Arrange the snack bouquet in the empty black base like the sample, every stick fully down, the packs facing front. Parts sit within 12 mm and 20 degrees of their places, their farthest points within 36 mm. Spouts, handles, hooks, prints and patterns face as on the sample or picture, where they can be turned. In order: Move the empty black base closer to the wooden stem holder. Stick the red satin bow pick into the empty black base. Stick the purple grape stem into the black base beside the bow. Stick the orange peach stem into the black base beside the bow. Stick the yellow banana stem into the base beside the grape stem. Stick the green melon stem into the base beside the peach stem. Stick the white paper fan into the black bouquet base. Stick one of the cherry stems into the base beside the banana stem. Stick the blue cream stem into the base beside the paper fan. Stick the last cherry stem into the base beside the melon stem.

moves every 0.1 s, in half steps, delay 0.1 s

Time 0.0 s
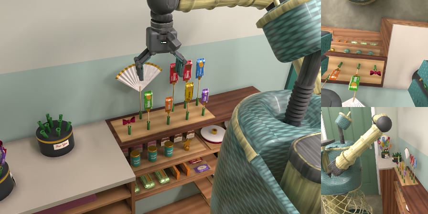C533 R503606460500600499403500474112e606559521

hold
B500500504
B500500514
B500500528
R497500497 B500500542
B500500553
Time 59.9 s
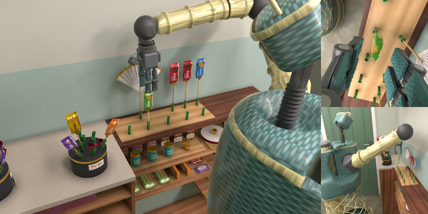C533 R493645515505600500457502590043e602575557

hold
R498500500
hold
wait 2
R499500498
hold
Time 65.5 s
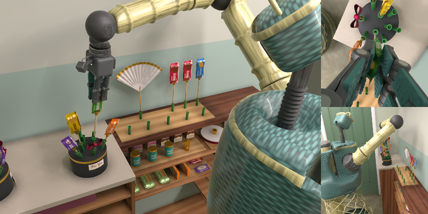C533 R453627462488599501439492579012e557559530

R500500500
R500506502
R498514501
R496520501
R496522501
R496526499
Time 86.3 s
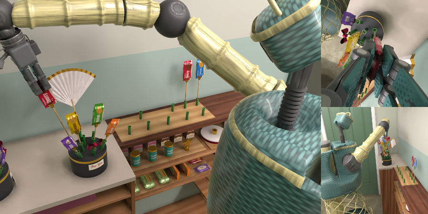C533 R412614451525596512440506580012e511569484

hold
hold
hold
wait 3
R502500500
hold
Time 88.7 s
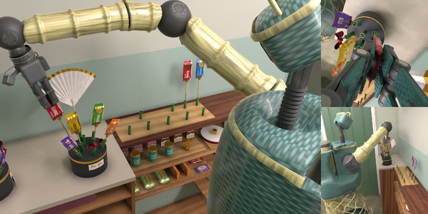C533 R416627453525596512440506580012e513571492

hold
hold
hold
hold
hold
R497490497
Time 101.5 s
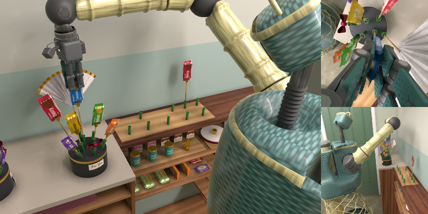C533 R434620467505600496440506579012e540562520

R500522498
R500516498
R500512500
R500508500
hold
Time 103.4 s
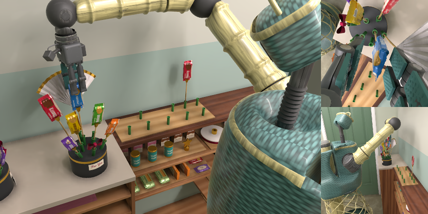C533 R434621467505600496440506579040e540563520

R510466509
R526476521
R550482539500502500500
R569486554500504498500
R580488566502504499500
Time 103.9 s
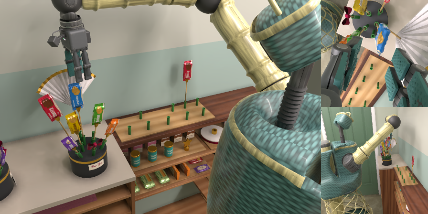C533 R440611472505600496440506580046e547559523

R584492569502504499500
R586494567500504498500
R586498569500504500500
R583502571500504500500
R583506572499504498500
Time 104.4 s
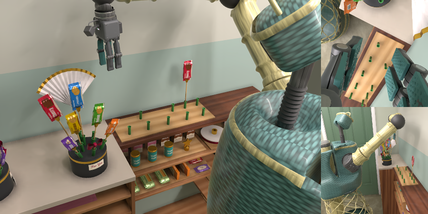C533 R463609491504600497443505582046e571559538

R581512572499504498500
R578516573500506500500
R578518575
R578518575502504500500
R578520575502506500500
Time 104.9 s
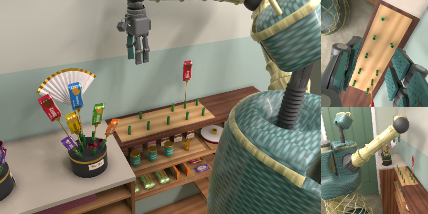C533 R485613511504600496447505585046e597564550

R578518573
R576518573502504499500
R575520572502506499500e583542521
R576520573502506500500e586548520
R577520577502504500500
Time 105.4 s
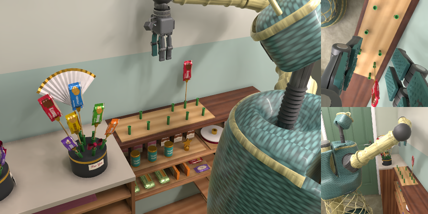C533 R507618531503600497451504587046e622574557

R576518575502504499500
R573520570502504499500
R569522569502504499500
R562522563500504498500
R549524550500504500500
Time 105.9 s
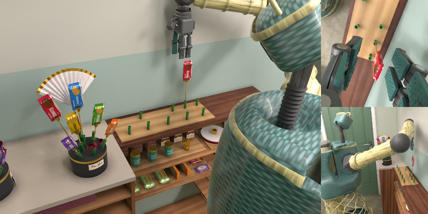C533 R528625552502600498454502589046e645587559

R531524533502504500500
R516522517
R505518503
hold
hold
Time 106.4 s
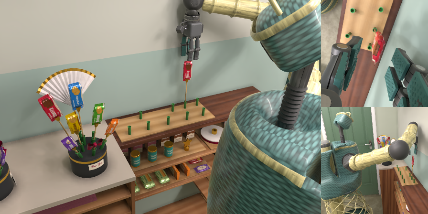C533 R536631560502600499457502590046e653594559

hold
hold
R498500500
hold
R497500497
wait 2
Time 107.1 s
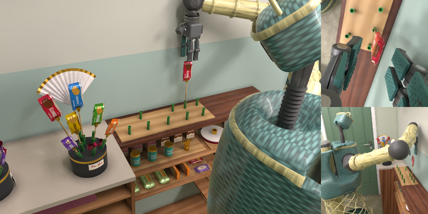C533 R536631560502600499457502590046e653593559

hold
R502518499
R502536499e504522507
R500544500
R500544500
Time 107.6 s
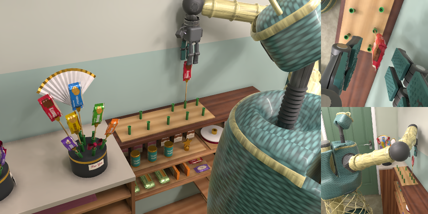C533 R536637560502600499457502590046e653596560

R500536498
R501524496
R500512498
hold
hold
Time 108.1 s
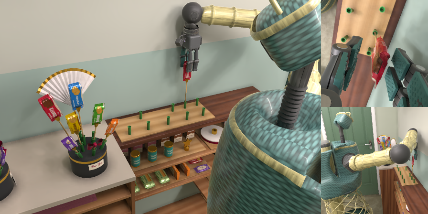C533 R536644560502600499457502590046e654599561

R498498500500500500464
hold
hold
hold
hold
R500500498500500500497
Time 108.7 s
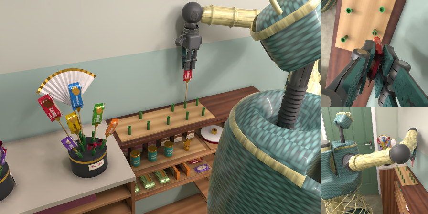C533 R536644560502600499457502590012e654599561

hold
hold
hold
hold
R498478500
R498456500
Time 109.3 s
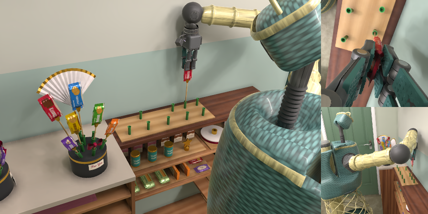C533 R536644560502600499457502590012e654599561

R499442498
R499442498
R495454497
R488466489
R469472469498498501500
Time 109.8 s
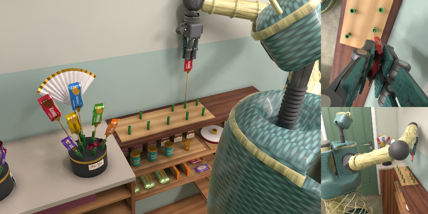C533 R536631560502600499457502590012e653593560

R448470452497496505500
R433472438497496505500e446470503
R425474428497496505500
R420478424494494507500
R420478424494494507500
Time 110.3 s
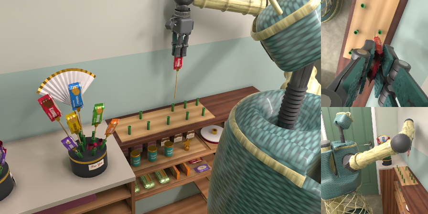C533 R521623546498600496454503589012e640585560

R420480424494494507500
R420480426494494507500
R420482426495494505500
R420482424495494505500e419474488
R420484424494496507500e420480488
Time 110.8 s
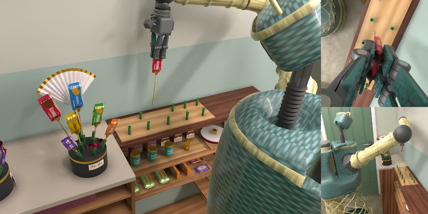C533 R502618528494599492449504586012e619574557

R420484424494496507500
R420484424494494507500
R419486422496494507500
R420488424495496505500
R422490427494496507500
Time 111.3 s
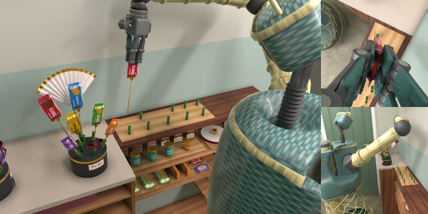C533 R477613505490599486444506583012e596567552

R423492429494494507500
R430496433496494507500
R444504445497496505500
R460510461497498505500
R476516480
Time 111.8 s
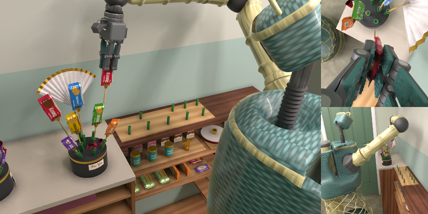C533 R458612487486597482440506580012e576564544

R488518489497498503500
R497512495
hold
hold
hold
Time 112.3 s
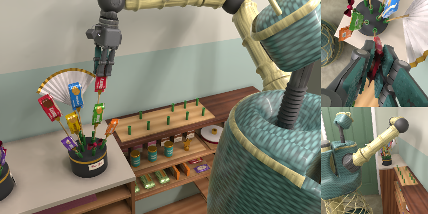C533 R454615483484597480439507579012e573566544

R496508499
R496518499
R497522497
R497524495
R496528493
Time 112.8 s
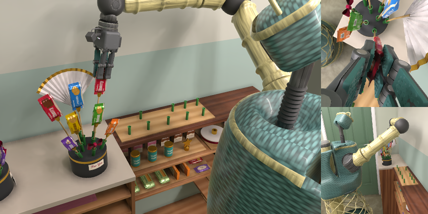C533 R454618483484597480439507579012e572567544

R494530492
R493526494
R495522495
R497516495
R499512498
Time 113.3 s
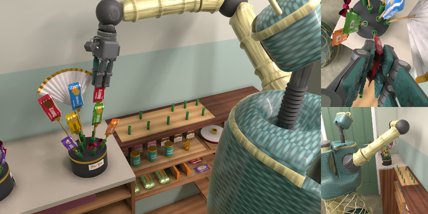C533 R452625482485597480439507579012e569569545

R499506498
hold
hold
R500502500500500500528
hold
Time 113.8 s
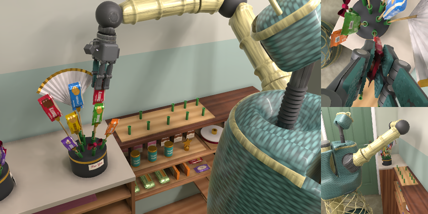C533 R452627481485597480439506579012e569569545

hold
hold
R502490500
R503476503
R507462506
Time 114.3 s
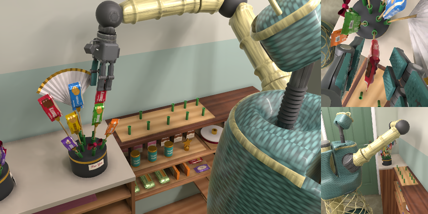C533 R452626482485597480439507579040e569569545

R508454508
R508454508
R506460508
R505460512
R506452518
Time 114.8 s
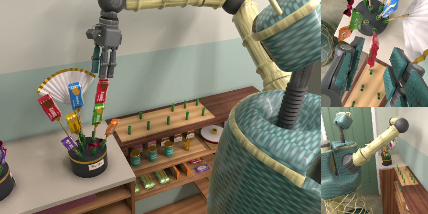C533 R454614484484597480439506579040e573566544

R508450527
R508460533
R506476533
R504488526
R502494515
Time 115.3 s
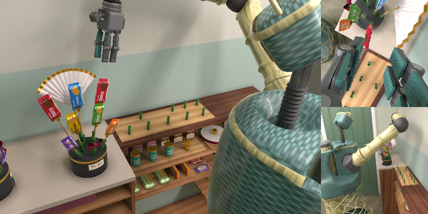C533 R456604492484597480439507579040e577564544

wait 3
R500500500
hold
R502500500
hold
hold
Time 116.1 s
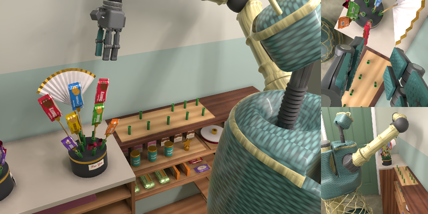C533 R457604493484597480439506579040e578564545

hold
hold
hold
hold
hold
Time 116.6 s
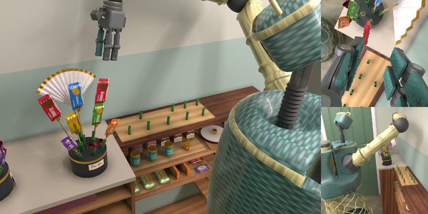C533 R457604493484597480439506579040e578564545

hold
hold
hold
hold
hold
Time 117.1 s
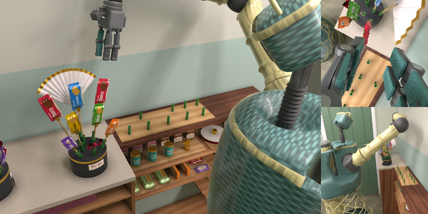C533 R457604493484597480439506579040e578564545

done
